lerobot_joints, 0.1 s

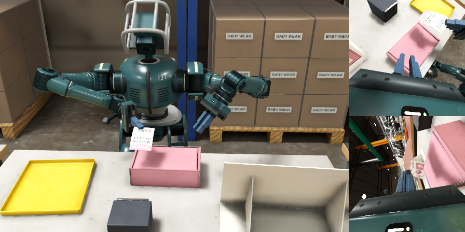R joints 117 37 -116 134 1 -61 22, 481 -16 176, 86 50 -6, -5 -4 -100, 0. L joints 100 55 -75 90 -64 76 -26, 528 194 196, 28 -62 -73, -91 -42 1, 14. Torso joints 211. Base. Camera 1671 96 827, -89 1 -45, 2 100 -1
{"right_j1.pos": 116.6, "right_j2.pos": 37.1, "right_j3.pos": -116.3, "right_j4.pos": 134.2, "right_j5.pos": 1.2, "right_j6.pos": -61.0, "right_j7.pos": 21.5, "right_grip.pos": 0, "left_j1.pos": 100.5, "left_j2.pos": 55.0, "left_j3.pos": -74.9, "left_j4.pos": 89.7, "left_j5.pos": -63.8, "left_j6.pos": 75.6, "left_j7.pos": -26.3, "left_grip.pos": 13, "t1.pos": 210.8, "forward.pos": 0.0, "left.pos": 0.0, "turn_left.pos": 0.0}

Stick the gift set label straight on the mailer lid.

{"right_j1.pos": 111.9, "right_j2.pos": 25.6, "right_j3.pos": -114.2, "right_j4.pos": 130.6, "right_j5.pos": 1.6, "right_j6.pos": -69.9, "right_j7.pos": 23.0, "right_grip.pos": 0, "left_j1.pos": 100.5, "left_j2.pos": 55.0, "left_j3.pos": -74.8, "left_j4.pos": 89.7, "left_j5.pos": -63.7, "left_j6.pos": 75.5, "left_j7.pos": -26.3, "left_grip.pos": 13, "t1.pos": 210.4, "forward.pos": 0.0, "left.pos": 0.0, "turn_left.pos": 0.0}
